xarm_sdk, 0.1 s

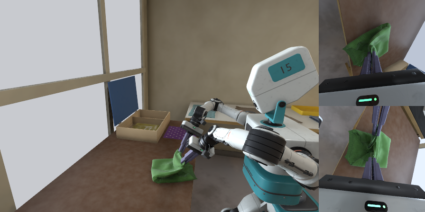R 485 -101 106, 41 45 -80, 86 11 50, 3. L 472 9 106, 51 -33 -79, 85 11 51, 4. Base. Camera 508 819 631, 11 -96 -27, -99 -12 0
right.set_servo_cartesian([485.4, -101.1, 106.0, 147.6, -19.6, 109.5])
right.set_gripper_position(22)
left.set_servo_cartesian([472.0, 8.7, 106.4, 147.2, 19.7, 84.8])
left.set_gripper_position(29)
base.move(0.0, 0.0, 0.0)

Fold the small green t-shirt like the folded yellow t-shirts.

right.set_servo_cartesian([476.9, -102.3, 87.8, 145.5, -19.2, 110.2])
right.set_gripper_position(4)
left.set_servo_cartesian([462.5, 7.7, 88.2, 145.6, 19.2, 84.3])
left.set_gripper_position(10)
base.move(0.3, 0.0, 0.0)
